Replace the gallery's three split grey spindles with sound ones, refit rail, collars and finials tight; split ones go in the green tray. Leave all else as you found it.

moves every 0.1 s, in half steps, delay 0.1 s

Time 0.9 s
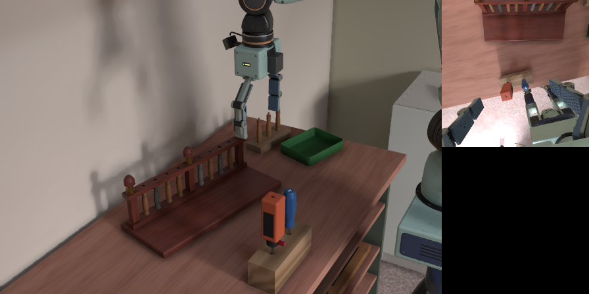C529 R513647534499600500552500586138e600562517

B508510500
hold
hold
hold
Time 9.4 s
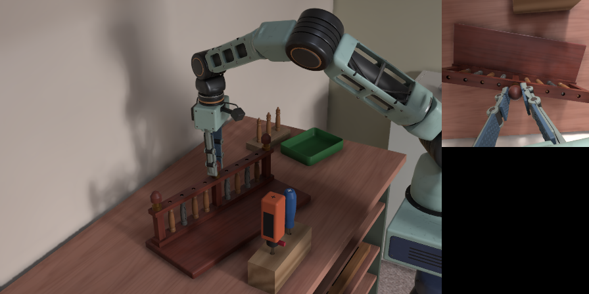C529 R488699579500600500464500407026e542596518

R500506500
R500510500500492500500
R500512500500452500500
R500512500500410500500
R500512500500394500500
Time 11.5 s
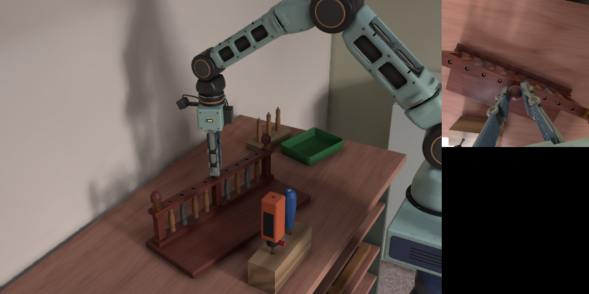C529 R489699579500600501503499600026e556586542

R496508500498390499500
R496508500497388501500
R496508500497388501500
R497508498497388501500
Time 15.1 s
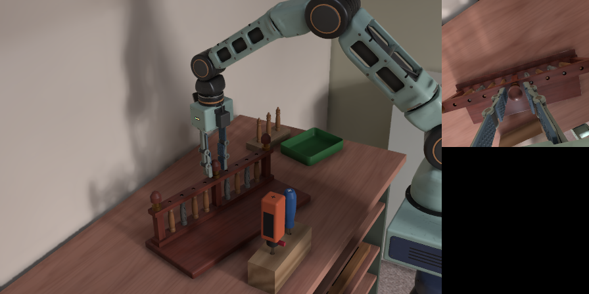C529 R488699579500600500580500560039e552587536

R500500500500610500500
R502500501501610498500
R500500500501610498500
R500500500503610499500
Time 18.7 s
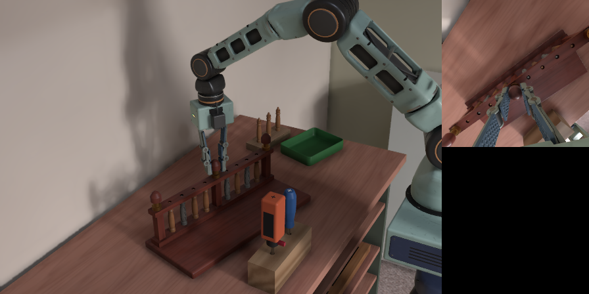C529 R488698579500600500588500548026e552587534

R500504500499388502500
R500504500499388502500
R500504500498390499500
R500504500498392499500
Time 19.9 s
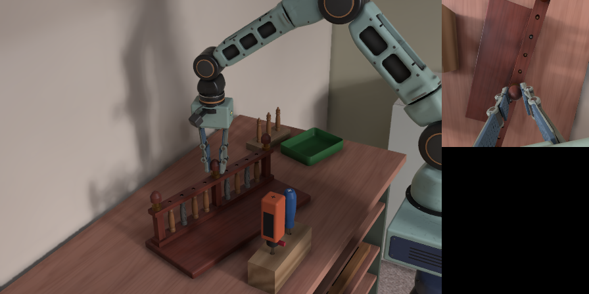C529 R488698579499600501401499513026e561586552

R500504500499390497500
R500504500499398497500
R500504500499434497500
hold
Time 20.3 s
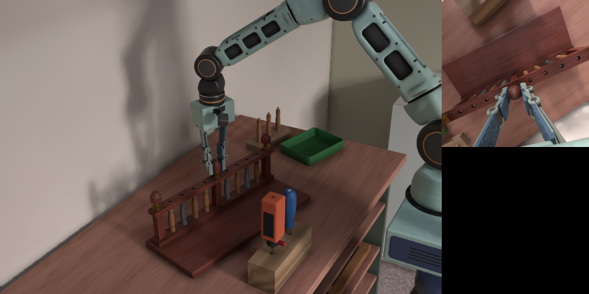C529 R488698579499600500423499436026e564588558

hold
hold
R500504500500500500511
hold
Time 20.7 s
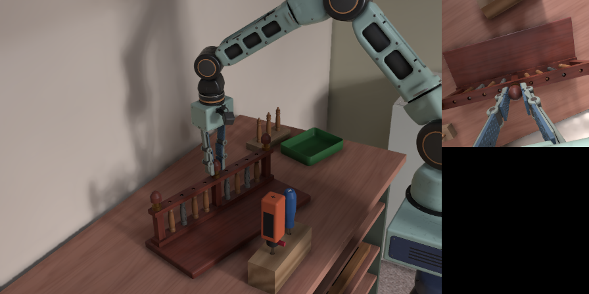C529 R488698579499600500430499429026e564588559

hold
R500500500501502498500
R500500500501526498500
R500500500500570500500
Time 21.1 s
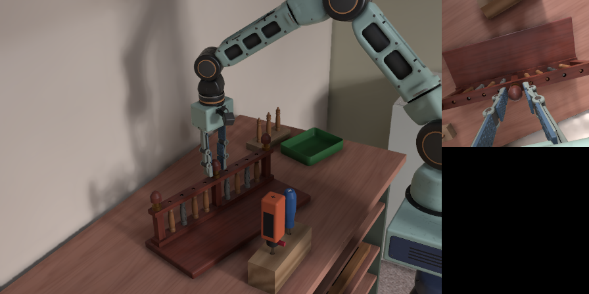C529 R488699579499600500430500429037e564588559

R500500500500600500500
R500500500500610500500
R498500499500610500500
R500500500500610500500
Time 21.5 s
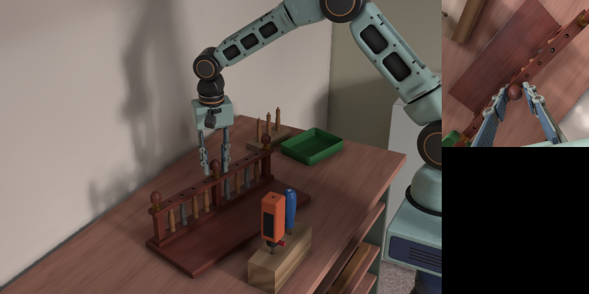C529 R488699579500600500401500487037e562587554

R500498500500610500500
R500500500501610498500
R500500500501610498500
R500500500500610500500
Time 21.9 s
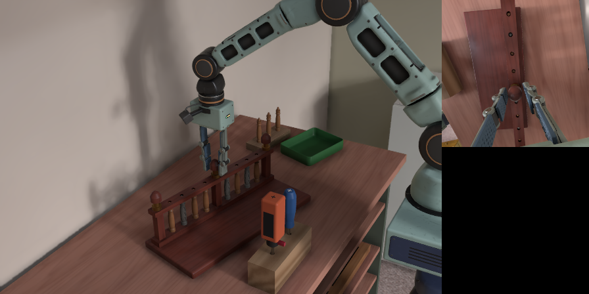C529 R488699579500600500424500565037e559586548

R500498500500610500500
R500500500501608498500e482500467
R500502500501610498500
R500500500500608500500
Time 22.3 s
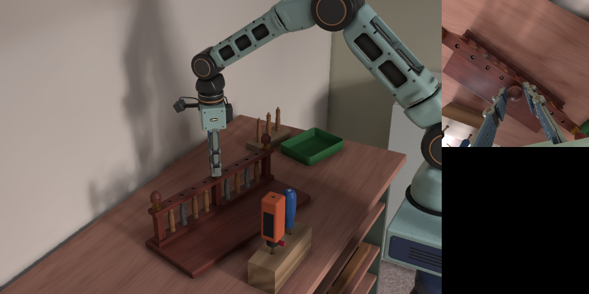C529 R488699579500600500498500600037e556586542

R502500501502610501500
R502500501501610498500
R499500497500610500500
R500500500500608500500
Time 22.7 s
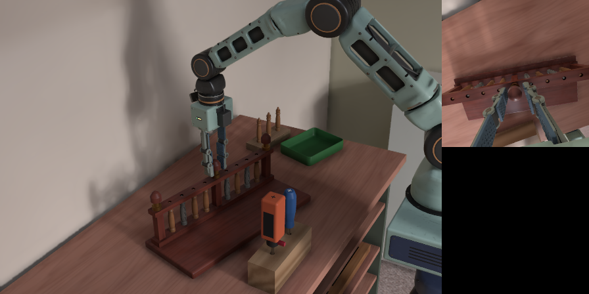C529 R489699579501600500573500568037e553587537

R502500501501610498500
R500500500501608498500
R498500499500610500500
R500500500502610501500
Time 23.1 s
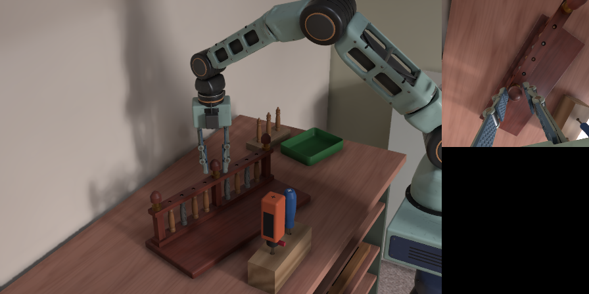C529 R488699579501600500600499492037e549588531

R502500501501610498500e482514467
R500500500501612498500
R498500499500610500500
R500500500500610500500
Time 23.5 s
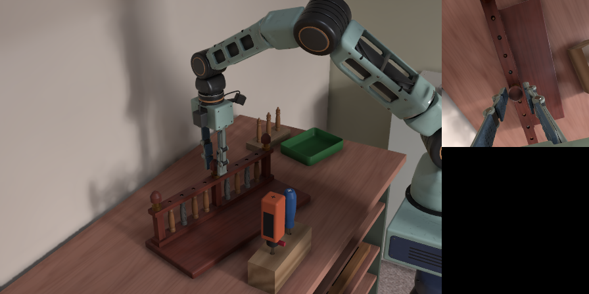C529 R488698579500600500560500420037e546591525

R502500501501584498500
R500500500501540498500
hold
hold
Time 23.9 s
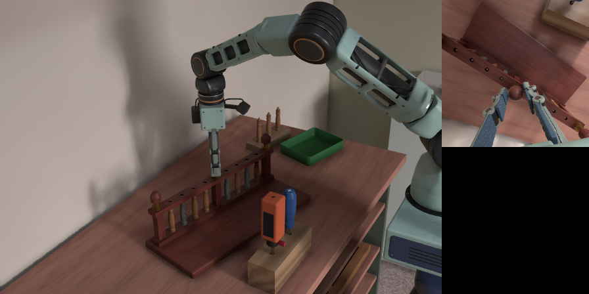C529 R488698579500600499505499400037e543594521

R500500500500500500480
hold
hold
hold
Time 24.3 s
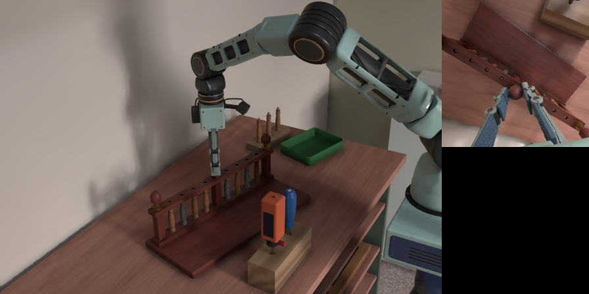C529 R488698579500600499505499400028e543594521

hold
hold
hold
hold
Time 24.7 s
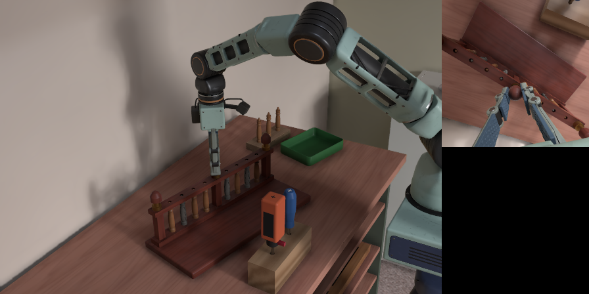C529 R488698579500600499505499400026e543594521

R500502500502474501500
R500502500500430500500
R500504500500400500500
R500504500499392502500
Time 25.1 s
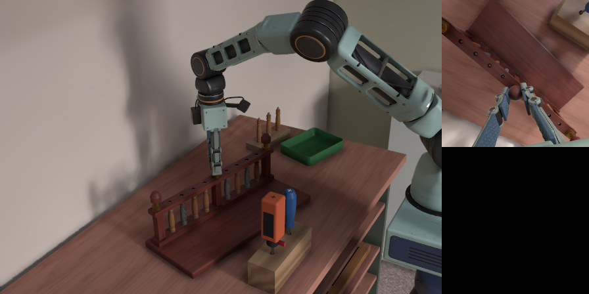C529 R488698579500600500530500405026e544592522

R500504500499392502500
R500504500499390502500
R500504500499388502500
R500504500497390501500
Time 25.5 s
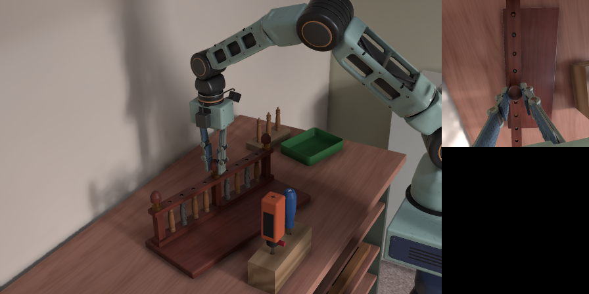C529 R488698579500600500591500457026e548589528

R500504500498390499500
R500504500500390500500e513494521
R500504500497390501500
R500504500498390499500
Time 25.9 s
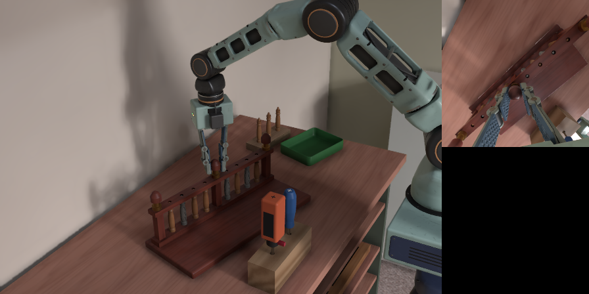C529 R488698579500600501592500538026e551587534

R500504500500390500500
R500504500499388502500
R500504500497390501500
R500504500498390499500
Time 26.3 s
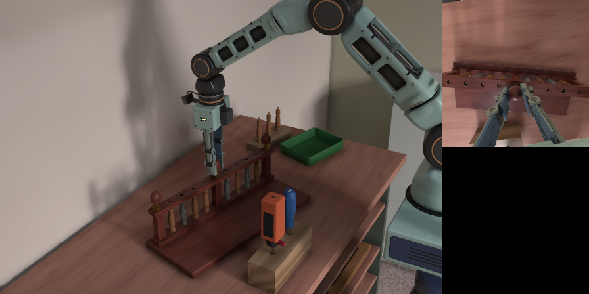C529 R488698579500600501533499595026e555586540

R500504500498390499500
R500504500498390499500
R500504500498390499500
R500504500498392499500
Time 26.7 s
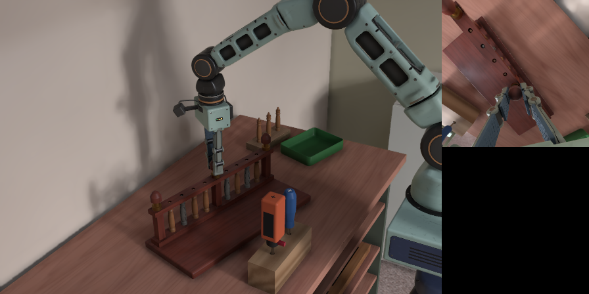C529 R488698579500600501451499587026e558586546

R500504500498392499500e509504524
R500504500498392499500
R500504500498392499500
R500504500498390499500
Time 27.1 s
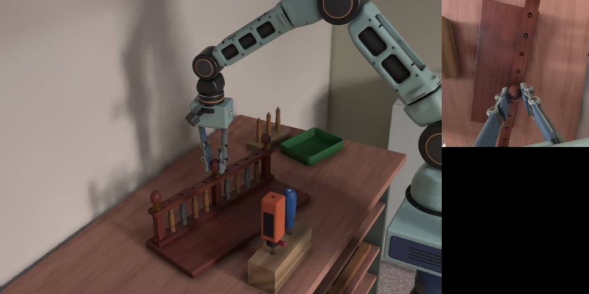C529 R488698579500600501403500523026e561586551

R500502500498390499500
R500502500500392500500
R500498500499416502500
R500492500500460500500
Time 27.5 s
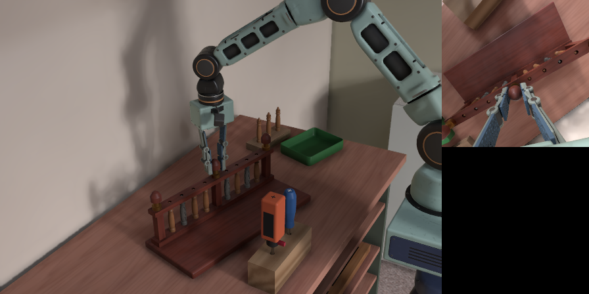C529 R488698579500600500418500443026e564588557

R500490500500490500500
hold
R500498500
hold
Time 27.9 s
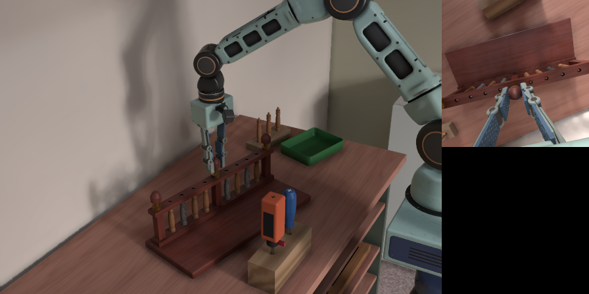C529 R488697579500600500430500429026e565588559

hold
R501484494500514500500
R503474483500532500500
R506492466500560500500
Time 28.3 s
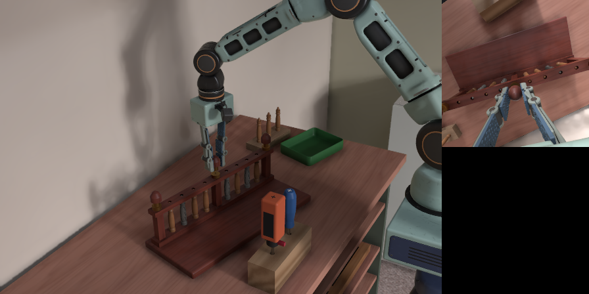C529 R488695578499600500424500435026e565587558

R508516451501588498500
R509530445501600498500
R510532443500602500500
R511538449500596500500
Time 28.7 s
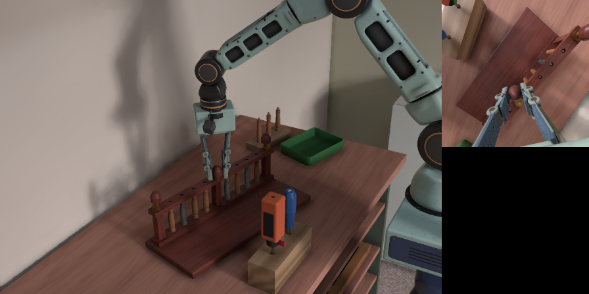C529 R490698568500600501400500494026e564583550

R508546454500590500500
R505556468500562500500
R504564481500534500500
R502568492
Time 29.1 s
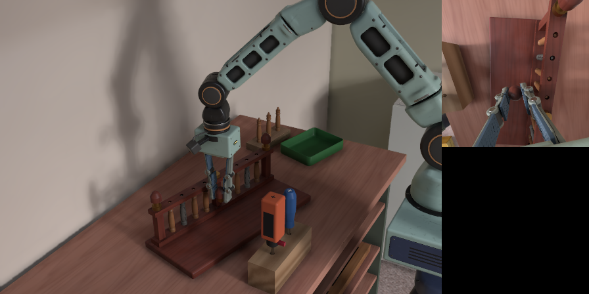C529 R492709559500600501413500548026e559583542

R499566497500504500500e468530502
R500556500e473526503
R500542500e482520503
R500532500
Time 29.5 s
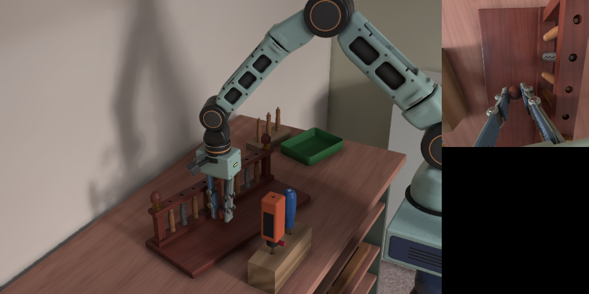C529 R492723558501600500415500552026e552590543

R500524500499500502513
R500512500
R500502500500500500500
R500500500
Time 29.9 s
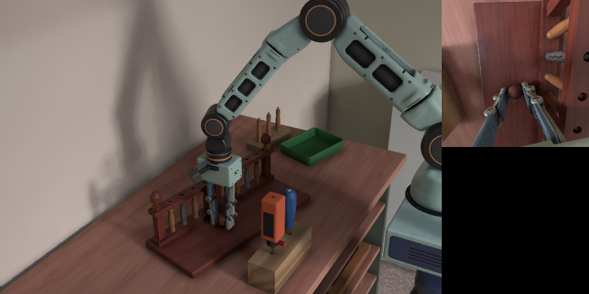C529 R492727558500600500415500552039e550593544

R500500500
hold
hold
R500474500
R500446500
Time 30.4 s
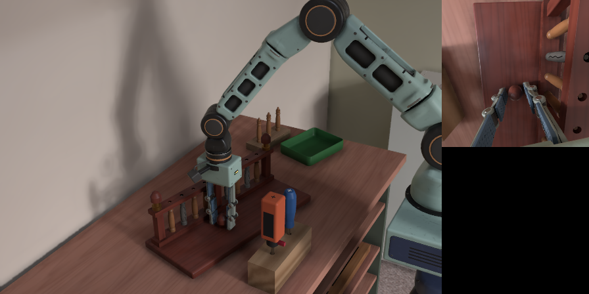C529 R492727558500600500415500552039e550593544

R500424500
R499412502500504500500
R498410511500520500500
R498416520501540498497
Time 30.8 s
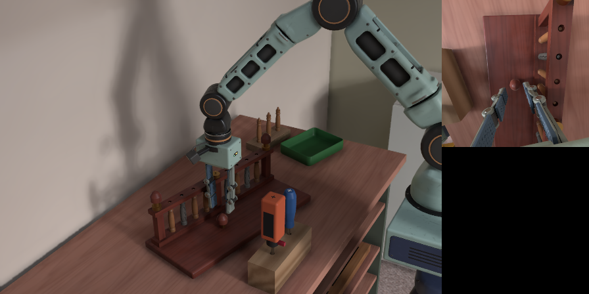C529 R492711559500600500415499553039e557585542

R494438531501568498500
R491462539500590500500
R492478546500600500500
R493486547500602500500
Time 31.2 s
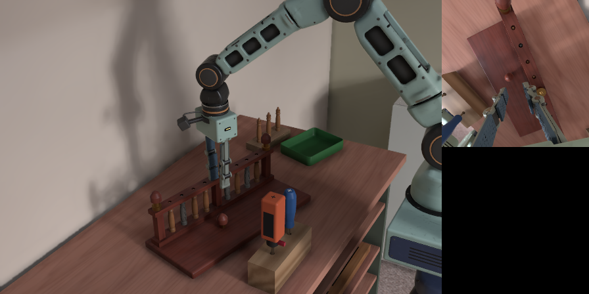C529 R491697565500600501450499587036e561581539

R492488546500600500500
R490488545500598500500
R493490540501586498500
R495492529501566498500
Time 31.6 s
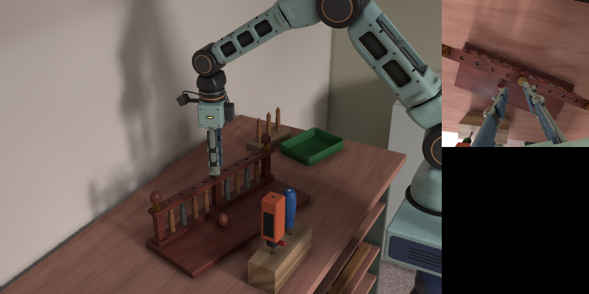C529 R489694575500600500524500597036e558583538

R496496514502534501500
R500500504502510501500
hold
R500500500
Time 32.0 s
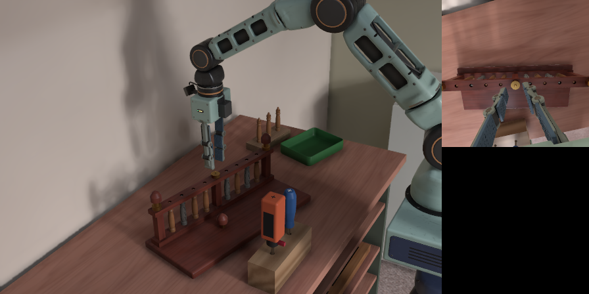C529 R488693579500600500553500585036e556585538

R500502500
R500514500
R500528500
R500532500
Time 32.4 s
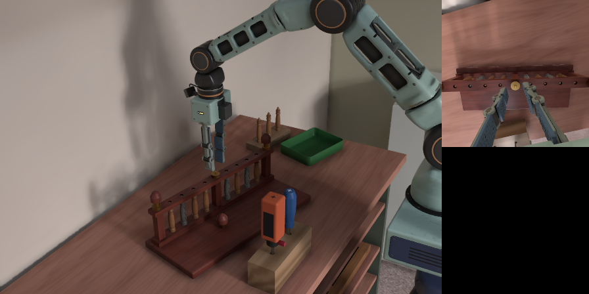C529 R488695579500600501552499585036e555585538

R502530501
R500524500
R500518500
R500510500
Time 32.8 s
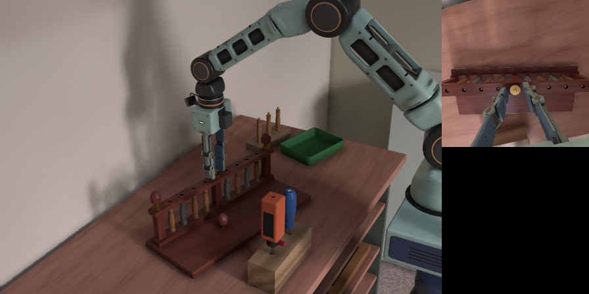C529 R488701579500600500552499585036e553587539

R500504500
hold
R500500500500500500476
hold
hold
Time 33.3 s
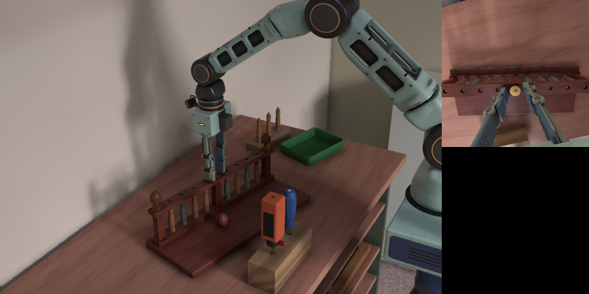C529 R488702579500600500552499585036e553588539

hold
hold
hold
hold
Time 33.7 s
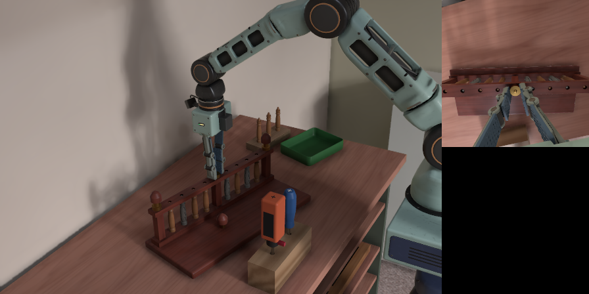C529 R488702579500600500552499585022e553588539

hold
hold
hold
R500474500
R505452499500506500500
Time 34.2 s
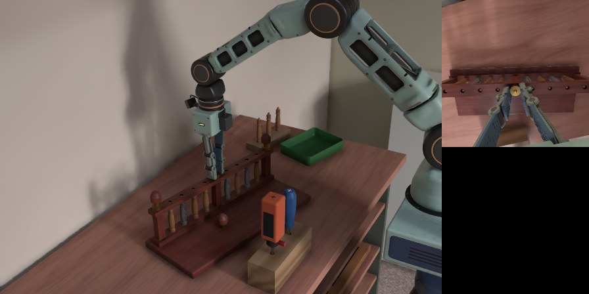C529 R488702579501600500552499585021e553588539

R527456493500536500500
R552478491500566500500
R570508487500586500500e523470465
R574536485498594499500
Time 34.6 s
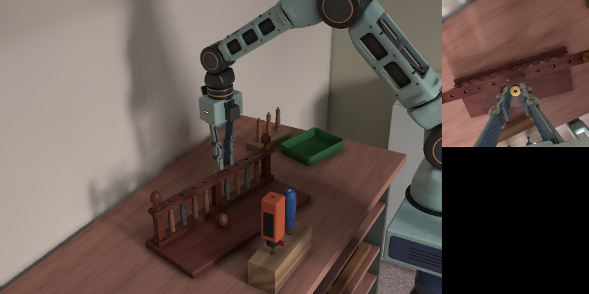C529 R496694578500600501578500562021e558582535

R561556487498580499500
R543564493501556498500
R526568495501534498500
R513566498500516500500
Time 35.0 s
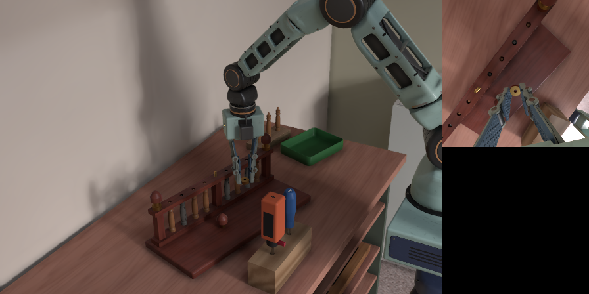C529 R508707575500600500599500513021e559580531

R504568500
R500566500500500500500
R499554497
R500542500
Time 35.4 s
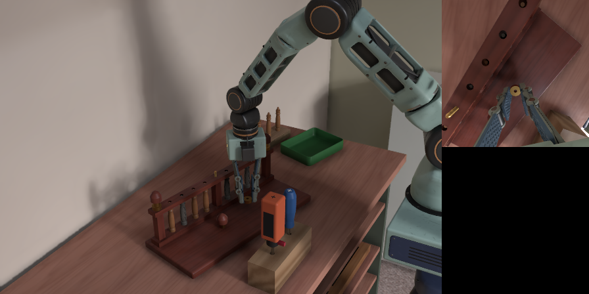C529 R509722575501600500600499509021e553586534

R502530501
R500522500500500500515
R499512497500500500500
hold
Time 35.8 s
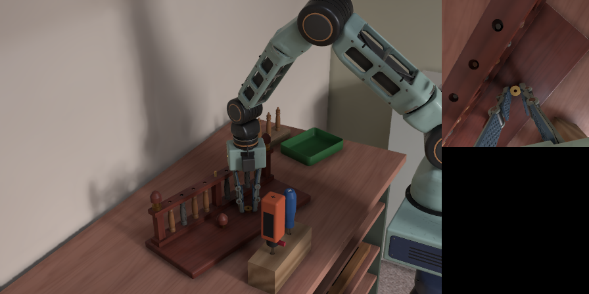C529 R509728575501600500600499509026e549590536

hold
hold
hold
R500478500
R500454500
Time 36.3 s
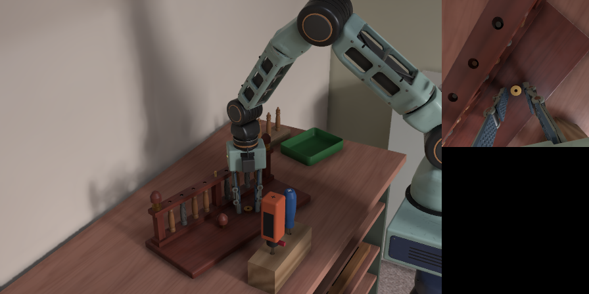C529 R509728575500600500600500509036e549590536

R500434500
R497424498500502500500
R482422492500508500500
R464426482500516500504
